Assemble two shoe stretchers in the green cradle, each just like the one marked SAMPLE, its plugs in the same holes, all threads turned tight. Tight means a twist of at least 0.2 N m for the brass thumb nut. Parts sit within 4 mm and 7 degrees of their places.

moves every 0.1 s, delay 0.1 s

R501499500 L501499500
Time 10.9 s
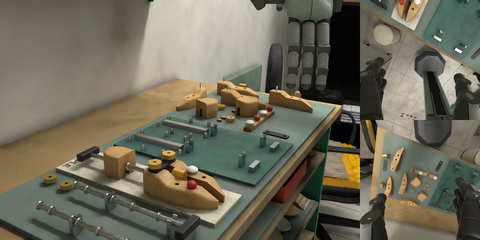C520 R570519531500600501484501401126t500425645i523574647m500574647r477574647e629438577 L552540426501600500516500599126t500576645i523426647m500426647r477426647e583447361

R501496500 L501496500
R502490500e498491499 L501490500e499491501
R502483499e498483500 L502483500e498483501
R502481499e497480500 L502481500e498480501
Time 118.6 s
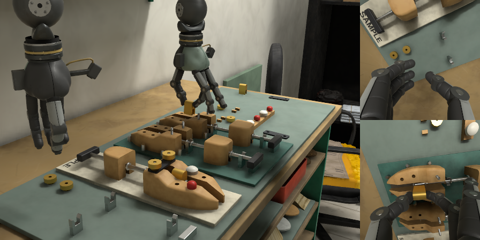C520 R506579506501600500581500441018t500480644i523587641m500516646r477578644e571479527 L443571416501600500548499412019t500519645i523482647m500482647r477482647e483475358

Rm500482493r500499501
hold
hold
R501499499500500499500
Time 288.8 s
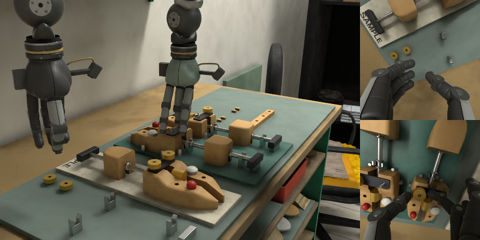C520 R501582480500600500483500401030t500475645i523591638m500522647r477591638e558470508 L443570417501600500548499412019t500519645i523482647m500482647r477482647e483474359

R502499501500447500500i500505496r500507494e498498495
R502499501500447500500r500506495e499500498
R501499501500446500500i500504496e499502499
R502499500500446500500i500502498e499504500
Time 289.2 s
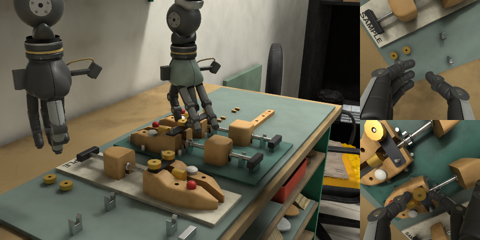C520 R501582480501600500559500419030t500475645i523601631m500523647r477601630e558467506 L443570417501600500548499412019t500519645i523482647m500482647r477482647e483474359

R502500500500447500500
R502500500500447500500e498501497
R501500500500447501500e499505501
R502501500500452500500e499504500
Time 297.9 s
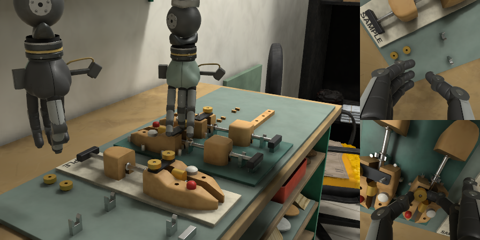C520 R501583480500600500479500402020t500481645i523586642m500519646r477589640e559484514 L443570417501600500548499412019t500519645i523482647m500482647r477482647e483474359

R501498500500556500500i500498501r500499500e498498497
R501499500500557500500e498499497
R501499500500556500500i500499501r500496502e498501497
R501499500500551500500i500498501r500495503e498494497
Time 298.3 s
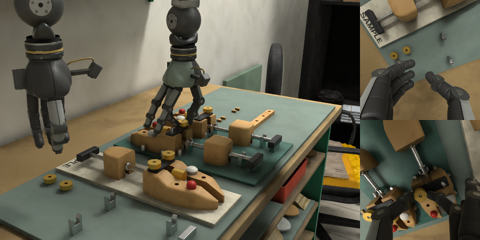C520 R501583480501600500413501451020t500481645i523586641m500519646r477586641e559484514 L443570417501600500548499412019t500519645i523482647m500482647r477482647e483475359

R502499500500542500500e498495496
R502499501500527500500i500499500r500496502
R501499501500511501500i500499500r500499500
Ri500498501
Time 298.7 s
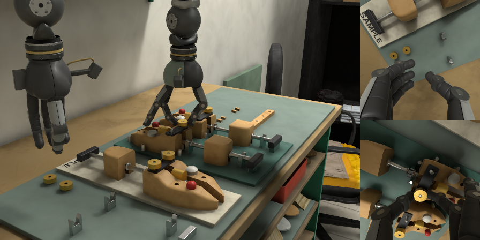C520 R501583480501600500401501510020t500481645i523585642m500519646r477581644e559483514 L443571417501600500548499412019t500519645i523482647m500482647r477482647e483475359

Ri500496502r500499500
R501499500500500500500t500509497m500486495r500498501
Rt500504499i500499500m500493498r500499501
Rt500499500i500502499m500500501r500501500
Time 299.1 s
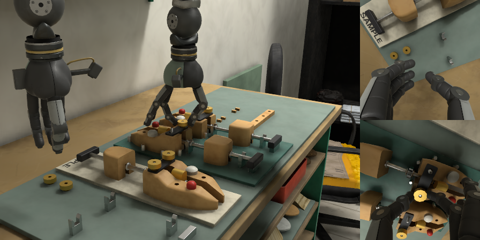C520 R501583480500600500401500512020t500481645i523582644m500519646r477580644e559483514 L443570417501600500548499412019t500519645i523482647m500482647r477482647e483475359

R502499501m500501500
hold
Rt500500499m500501499
Rt500498500m500502500
Rm500503500
Rt500498500m500502500
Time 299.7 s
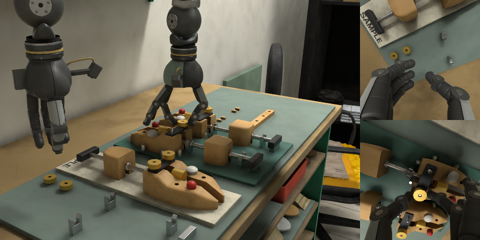C520 R501583480500600500401500512026t500478645i523584643m500522646r477581644e559483514 L443570417501600500548499412019t500519645i523482647m500482647r477482647e483475359

Rt500498500i500504498m500501500r500504498
Rt500498500i500511493r500512493
R502499500500496500500i500512492r500513492
R502499500500490500500i500510492r500512492
R501498500500478500500i500509492r500510493
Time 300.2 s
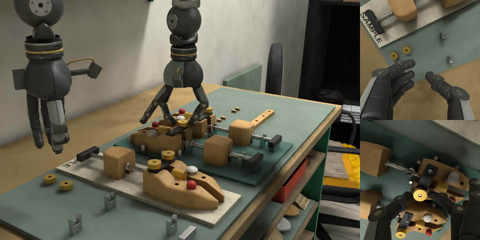C520 R501583480500600500400500508029t500476645i523594637m500523646r477591638e559483514 L443570417501600500548499412019t500519645i523482647m500482647r477482647e483475359

R501498500500465500500i500507494r500509492e497490494
R502498500500457500500r500507494
R502498500500456500500
R502500500500457500500i500502499e498489494
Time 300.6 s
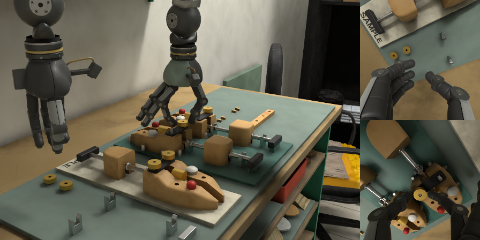C520 R501583480501600500410501457029t500476645i523601630m500523646r477600631e559479513 L443570417501600500548499412019t500519645i523482647m500482647r477482647e483474359

R502500500500462500500
R502500501500473500500r500501499
hold
hold
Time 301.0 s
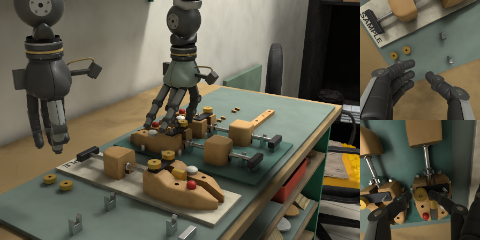C520 R501583480501600500440501420029t500476645i523603629m500523646r477602629e558475511 L443570416501600500548499412019t500519645i523482647m500482647r477482647e483474359

R501500499500492500500t500501500
R501500499500485500500t500505500m500497501
R501499499500489500500m500496501
R501499500t500505500m500496500
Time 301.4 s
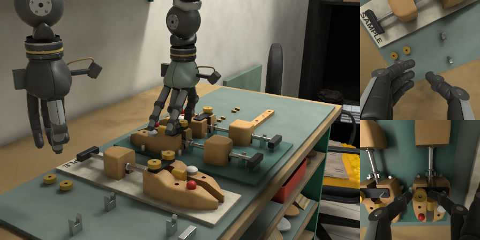C520 R501583480501600500451501413026t500478645i523603629m500522647r477603629e558474510 L443570417501600500548499412019t500519645i523482647m500482647r477482647e483474359

Rm500494500
Rt500500499m500497500
R501499500500507501500t500510496i500498501m500484494r500498502
R502500500500514501500t500521491i500495504m500471485r500495504e500503501
R502500501500517500500t500528486i500494505m500461476r500494505
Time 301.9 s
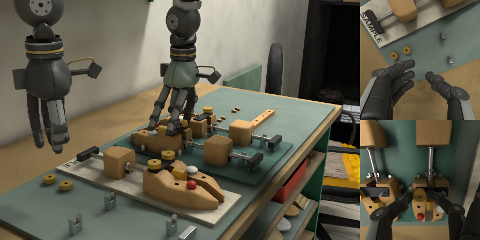C520 R500583480500600500448501414022t500479645i523602629m500518647r477602629e558474510 L443570417501600500548499412019t500519645i523482647m500482647r477482647e483474359

R502499501500517500500t500527487i500494505m500463478r500494505
R501499500500517500500i500494505r500494505
R501499500500517500500i500494505r500494505
R501499500500515500500i500493505m500463478r500493505
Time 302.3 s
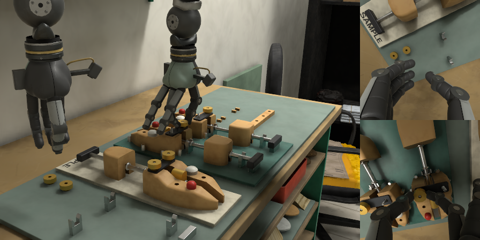C520 R500583480500600500429501430018t500481644i523596635m500517646r477596635e558476511 L443570417501600500548499412019t500519645i523482647m500482647r477482647e483474359

R502498500500511500500i500493504r500493504
R502499500500506500500i500496503r500493504
Ri500495503r500493504
Ri500494503r500493504
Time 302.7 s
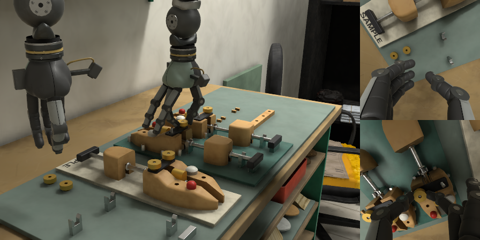C520 R501583480501600500418501443018t500481644i523588640m500517646r477588640e558478512 L443570417501600500548499412019t500519645i523482647m500482647r477482647e483474359

Ri500498501r500493504
R501499501500502500500i500498501
R501499501500509500500i500497501
R501499500500516500500
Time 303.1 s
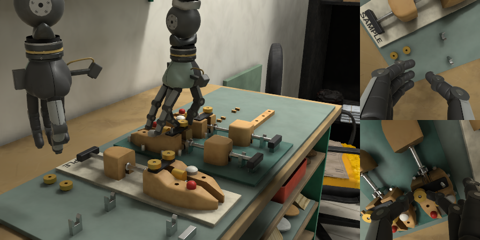C520 R500583480501600500418501443018t500481644i523585642m500517646r477580644e558478512 L443570417501600500548499412019t500519645i523482647m500482647r477482647e483474359

R502499501500519500500
R502499501500519501500i500496501e500502500
R501499500500516501500
R501498500500513500500
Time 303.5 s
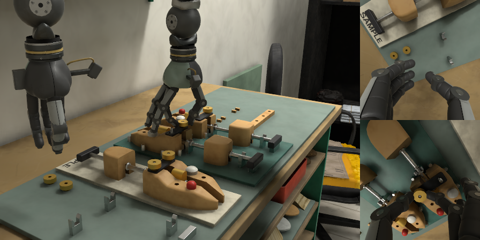C520 R501583480500600500406500466018t500481644i523580644m500517646r477579645e559480513 L443571417501600500548499412019t500519645i523482647m500482647r477482647e483475359

R501499500500508500500
hold
hold
R501499501500504500500
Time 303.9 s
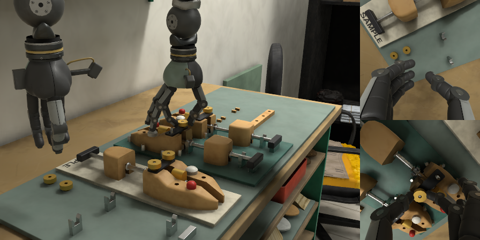C520 R500583480500600500403500477018t500481644i523577645m500517646r477579645e559480513 L443570417501600500548499412019t500519645i523482647m500482647r477482647e483475359

R501499501500506500500
R502499501500505500500
hold
hold
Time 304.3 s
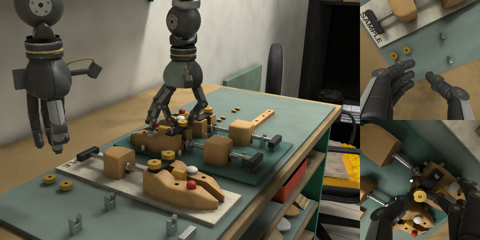C520 R501583480500600500402500482018t500481644i523577645m500517646r477579645e559481513 L443570417501600500548499412019t500519645i523482647m500482647r477482647e483475359

Lm500499500r500499500
Lt500508503i500488503m500492502r500487503
R501499500 Lt500524506i500461504m500474505r500464504
Lt500541504i500436495m500458503r500440497
Lt500548499i500430482m500453498r500436486
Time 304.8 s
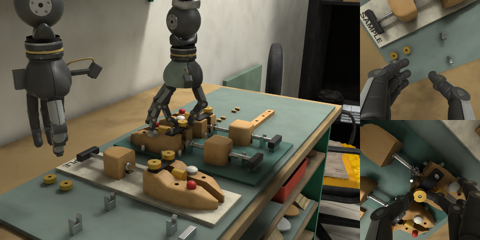C520 R501583480500600500402500482018t500481644i523577645m500517646r477579645e559481513 L443570417501600500548499412044t500530649i523461652m500468650r477462651e483475359

Lt500536496i500449479m500465495r500454484
Lt500522495
Lt500514496i500489491r500487491
Lt500508497r500490492
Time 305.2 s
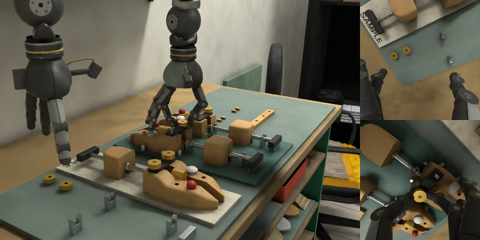C520 R501583480500600500402500482018t500481644i523577645m500517646r477579645e559481513 L443570417501600500548499412124t500570647i523401632m500428647r477408637e483475359

Rt500520491m500471485 Lt500502498i500498498m500501500r500491493
Rt500507498m500489497 L502499503t500495499m500505500
Rt500499500m500500501 L501499506t500492499m500509500
R501497501m500501500 L501499509t500490500m500510500
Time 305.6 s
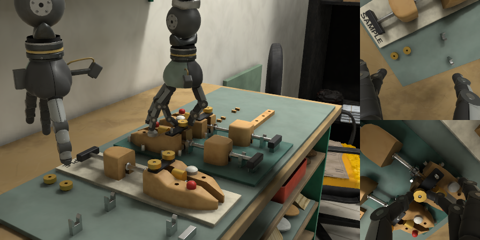C520 R500583480500600500402500482020t500480645i523577645m500518647r477579645e559481513 L443570417501600500548499412124t500572645i523401632m500430647r477398629e483475359

R502493501 L501499511t500490500m500511500
R504483501500501500500t500500499m500500499 L502499512t500491500m500511500
R509472503t500498499i500503499m500503499r500503499 L502499513500501500500t500493500m500511500
R523464511500502500500t500497500i500508496m500504500r500508496e517476519 L501501514t500494500m500511500
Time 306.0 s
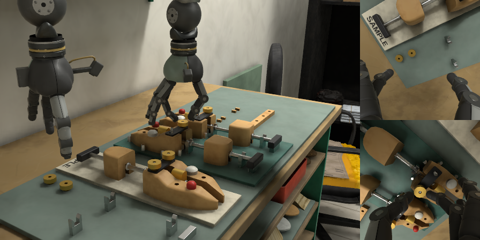C520 R501578480500600500401500483022t500479644i523577645m500519646r477579645e560479514 L443571422501600500548499412100t500561645i523400632m500443647r477397629e482475363

R537463520500503500500i500513493r500513492e528465527 L501506514t500494500m500511500
R548472527500504500500t500497501i500514492r500515490e536470533 L502511512500501501500t500493500m500511500
R555484529500504499500i500516490r500514490 L502516509t500492499m500511499
R557493530500505499500i500512492m500501500r500511492 L501517506t500492499m500511499
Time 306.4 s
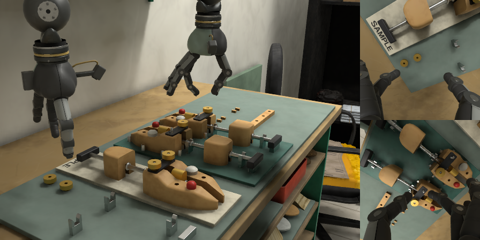C520 R517565489500600500401500488029t500476645i523590638m500523646r477593637e572466525 L443575427501600499547499412081t500555646i523400632m500456647r477397629e482477369

R557497530500505499500i500509493r500507494 L501518504500501500500t500491500m500512500
R559499531500505499500i500505496e552502534 L501517503t500491500m500512501
R559500531500505500500r500502498e556501530 L501517501t500491500m500510500
R558500530500504500500r500504497e557504525 L501514501t500491500m500505500
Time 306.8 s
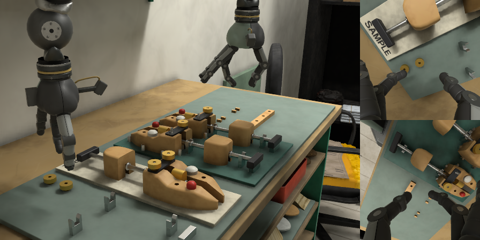C520 R542564502500600500400500495030t500475645i523601630m500523646r477600632e593465541 L443583429501600499546499411059t500546645i523400632m500469647r477397629e481481373

R557501530500504499500e559506521 L502512500t500491500m500504500
R555503530500504499500r500503497e560510516 L501510500501501500500t500490500m500502500
R552507527500503499500r500501499e559513512 L501509500t500489500
R540512520500502499500 L501508499t500497499m500505499
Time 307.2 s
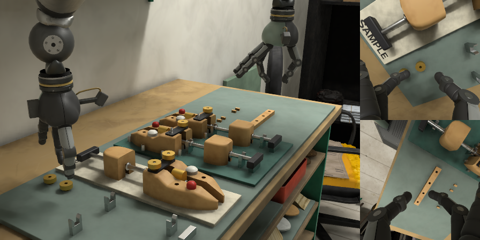C520 R566565515500600500400500501031t500475645i523602629m500523646r477603629e620468551 L443588430501600500545500411044t500536645i523400632m500474647r477397629e481484374

R524515512 L501505499500500501500t500492498i500500499m500514496r500504504
R511510505500501499500 L500503499t500498500i500497498m500499500r500500501
Lt500499500m500498500
Lt500498501i500497498m500492502
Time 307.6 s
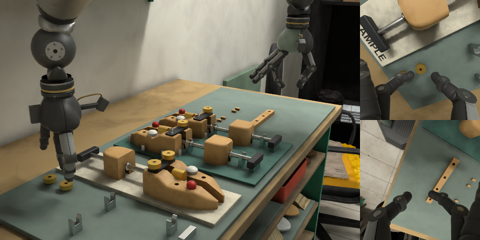C520 R575570519500600499400500503031t500475645i523602630m500523646r477603629e634473553 L443590430500600500545500411032t500530644i523401633m500480645r477399630e481486374

Li500496496r500499499
R501499499 Li500498498
Lr500498498
R500500499
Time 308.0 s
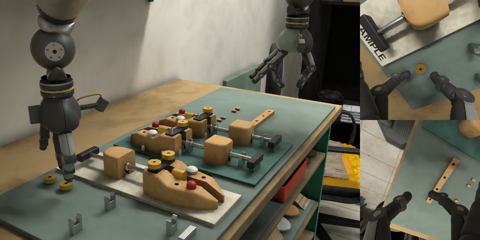C520 R575570519501600499400501503031t500475645i523602630m500523646r477603629e634473553 L443590430500600500545500411036t500528645i523398629m500474647r477399631e481486374

L502499499
hold
hold
hold
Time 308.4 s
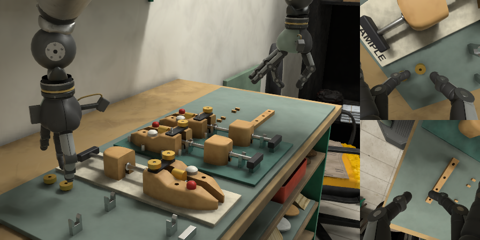C520 R575570519501600499400501503031t500475645i523602630m500523646r477603629e634473553 L443590430500600500545500411036t500528645i523398629m500474647r477399631e481486374

L500506499
L500514499
L500517498
L500514498
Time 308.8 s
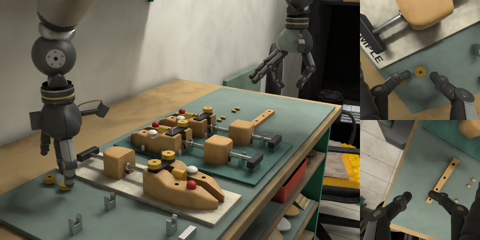C520 R575570519501600499400501503031t500475645i523602630m500523646r477603629e634473553 L443594430501600500545500411036t500528645i523398629m500474647r477399631e481488375

L501508498
L501501499
hold
hold
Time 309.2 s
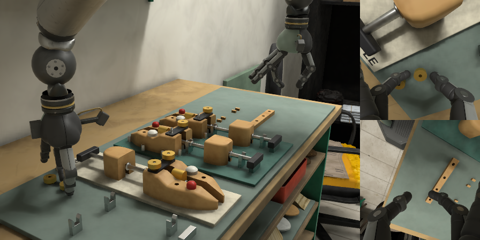C520 R575570519501600499400501503031t500475645i523602630m500523646r477603629e634473553 L443597429500600500545500411036t500528645i523398629m500474647r477399631e481490375

Lt500498500m500502500r500498498
Lt500495500m500505500
Lt500495500
Lt500495500m500505500
Lt500495500m500505500
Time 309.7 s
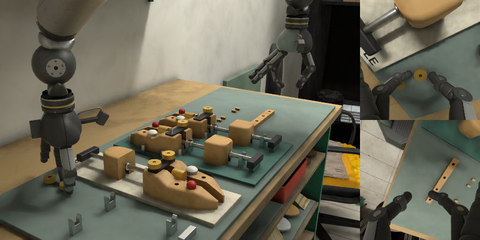C520 R575570519501600499400501503031t500475645i523602630m500523646r477603629e634473553 L443597429500600500545500411028t500524645i523398629m500478647r477400631e481490375

Lt500495500m500505500
Lt500495500m500505500
Lt500498499m500503499
Lt500494498i500503502m500509497r500499499
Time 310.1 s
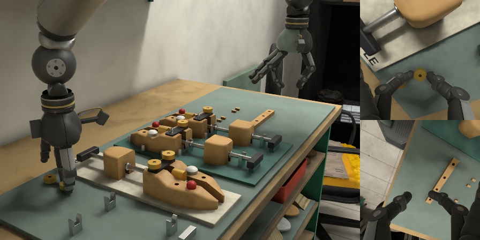C520 R575570519501600499400501503031t500475645i523602630m500523646r477603629e634473553 L443597429500600500545500411022t500521646i523398629m500481647r477400631e481490375

Lt500491496i500506505m500515494r500503502
L501498499t500489496i500506505m500516493r500506505
L501488499t500489496i500506505m500517494r500507505
L502475500500499500500i500506505r500505504
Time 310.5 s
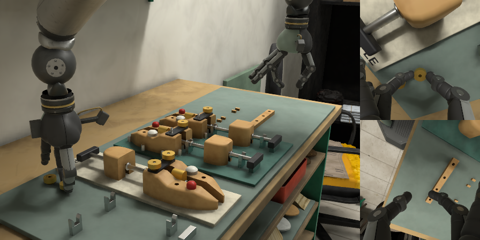C520 R575570519501600499400501503031t500475645i523602630m500523646r477603629e634473553 L443597429501600500545500411020t500520645i523403633m500482646r477405636e481490375

L507462504500496500500i500507505m500516494r500504503e500477498
L515455509500493500500i500507504r500505503
L525458518500491500500i500507504r500503502
L535466526500489500500i500507504e502483509
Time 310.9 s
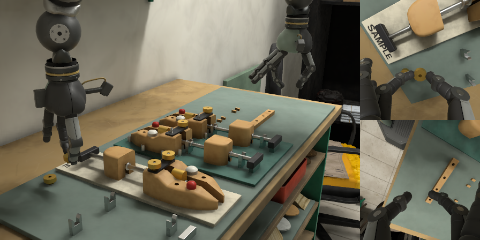C520 R575570519501600499400501503031t500475645i523602630m500523646r477603629e634473553 L447581432500600500552500414020t500520645i523411639m500482646r477411640e481482373

L541479531500488499500i500507504r500503501e503485517
L544487534500487499500i500507504r500502501e504488523
L546494534499486500500i500506503r500503501e505491528
L547497535500486500500i500505502r500504502e505495530
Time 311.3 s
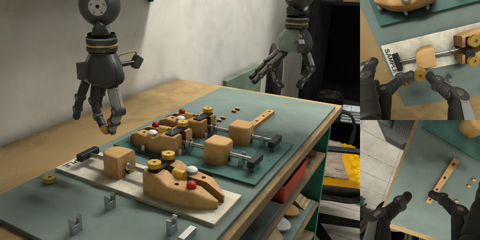C520 R575570519501600499400501503031t500475645i523602630m500523646r477603629e634473553 L464572446500600500567500425020t500520645i523418643m500482646r477414641e482475377

L546500533500486499500e505501530
L545502533500487499500r500505503e506506532
L543505533501489500500e508508534
L539507529501491500500
